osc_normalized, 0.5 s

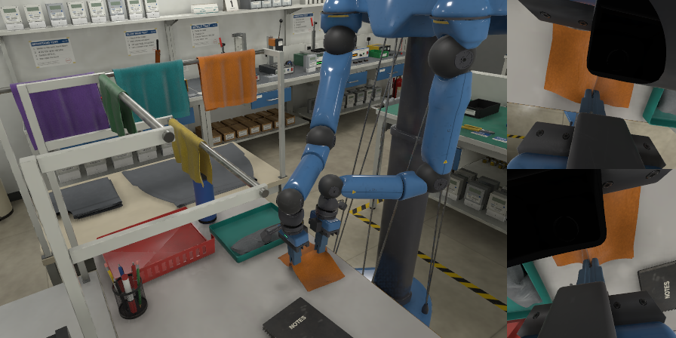R 493 82 54, -9 -1 -100, -1 100 -1, 4. L 394 82 54, 15 0 -99, 1 -100 0, 2. Base. Camera 1033 823 834, -43 -78 -45, -86 50 -5

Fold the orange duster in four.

[0.001, 0.000, 0.076, 0.000, 0.000, 0.000, 0.93, 0.002, 0.000, 0.077, 0.000, 0.000, 0.000, 1.00, 0.000, 0.000, 0.000]
